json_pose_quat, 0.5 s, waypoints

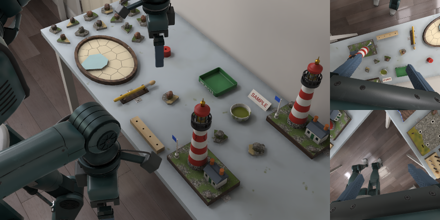R 347 -332 1176, 0 0 -100, 0 -100 0, 110. L 486 111 1169, 0 0 -100, 0 100 0, 110. Base. Camera 403 -739 1850, 8 67 -73, 99 -13 -1
{"right": {"position": [0.347, -0.332, 1.176], "rotation": [0.001, -1.000, 0.000, -0.001], "gripper": 0.110}, "left": {"position": [0.486, 0.111, 1.169], "rotation": [0.000, 0.000, -1.000, 0.000], "gripper": 0.110}, "base": [0.000, 0.000, 0.000]}

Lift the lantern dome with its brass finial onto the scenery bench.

{"right": {"rotation": [0.000, -1.000, 0.000, 0.000]}, "base": [0.069, 0.047, -0.268]}
